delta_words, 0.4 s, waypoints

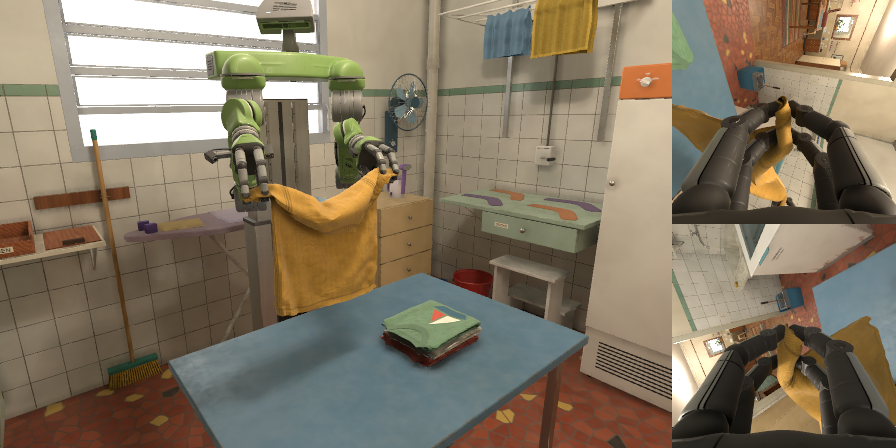R -164 149 808, 23 57 -79, -10 82 57, 0, tips 19 -3 147, 18 12 148, -18 11 146, -18 -5 147. L 124 149 1024, 35 34 -87, 21 -94 -28, 0, tips 19 8 147, 18 -7 148, -18 -8 148, -18 8 149. Base. Camera 599, -1 26 97, 100 2 0

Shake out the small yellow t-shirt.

R right 19 away 18 ccw 1t499532478i500454467m500457469r500543466 L right 18 down 1 away 21 ccw 1t499467478i500544465m500545465r500453464 B507483495
